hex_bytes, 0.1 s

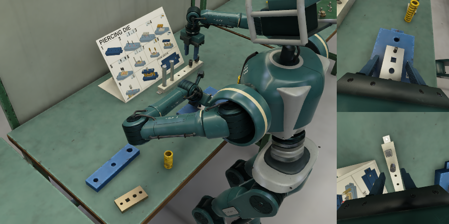R 112 918 1402, -1 100 0, 75 0 -66, 43. L 163 966 1110, 43 74 51, 76 1 -65, 74. Base. Camera 1834, 0 68 73, 100 0 0

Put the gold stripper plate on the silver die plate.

8008008008008008009AD8587FA7A6800800800540800800800
